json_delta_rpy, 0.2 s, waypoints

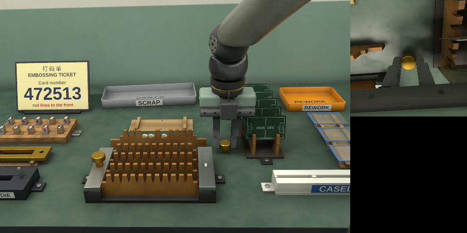R 453 189 829, 0 0 -100, 0 -100 0, 25. Camera -205 260 1239, 88 5 -47, 4 -100 -3

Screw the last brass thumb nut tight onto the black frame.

{"arm": {"position": {"x": -0.1, "y": -0.2, "z": 12.9}, "grip": 0.00}}
